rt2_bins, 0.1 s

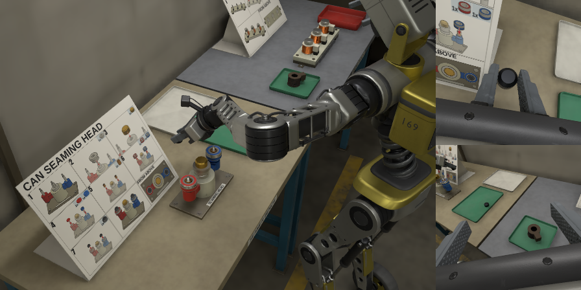R 373 -266 323, 50 80 -34, 86 -50 9, 110. L 420 479 144, 67 32 -67, 43 -90 0, 27. Base. Camera -478 1060 1004, 59 -48 -65, -64 -77 -1

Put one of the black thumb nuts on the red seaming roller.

0 128 128 128 128 128 128 0 111 136 131 128 128 132 254 128 128 128
